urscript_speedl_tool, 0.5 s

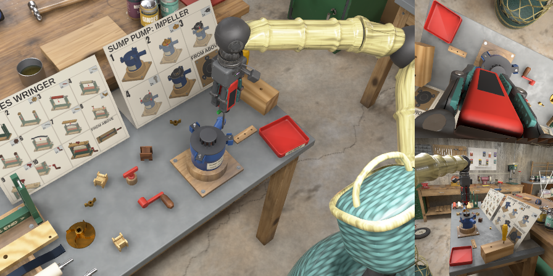R 84 1066 925, -1 100 0, -69 -1 -72, 42. Base. Camera 1371, 2 80 59, 100 -3 0

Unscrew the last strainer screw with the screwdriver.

speedl(in_tool([0.043, -0.006, 0.011, 0.00, 0.00, 0.00]), a=5)
rq_move(183)
set_base([0.000, 0.000, 0.002])
